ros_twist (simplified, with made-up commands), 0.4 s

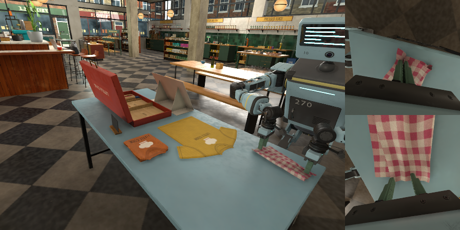R 492 -89 23, 1 0 -100, 100 1 1, 42. L 508 142 14, 1 0 -100, 100 1 1, 3. Base. Camera 1462 234 588, -59 -69 -41, -77 64 4

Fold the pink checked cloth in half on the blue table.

right_twist: {linear: {x: 0.000, y: 0.000, z: -0.008}, angular: {x: 0.00, y: 0.00, z: 0.00}}
right_gripper: {position: 0.042}
left_twist: {linear: {x: 0.000, y: 0.000, z: 0.000}, angular: {x: 0.00, y: 0.00, z: 0.00}}
left_gripper: {position: 0.000}
cmd_vel: {linear: {x: 0.000, y: 0.000}, angular: {z: 0.000}}
